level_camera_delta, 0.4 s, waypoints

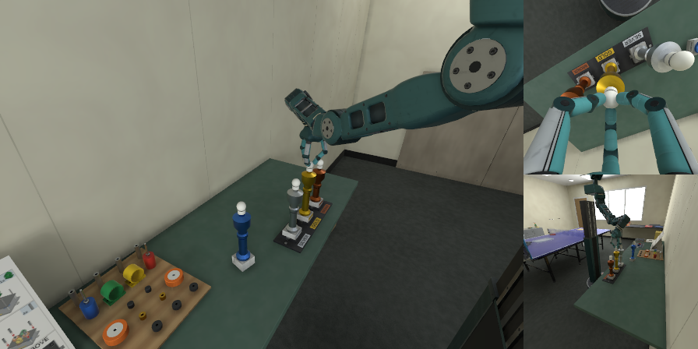R 191 408 879, 0 100 0, -100 0 0, 17, tips 0 -17 151, 16 9 151, -13 8 150. Base. Camera 697, 0 47 88, 100 -1 0

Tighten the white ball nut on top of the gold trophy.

R500500498500501499501t500499500i501500500m499500500 B500500500
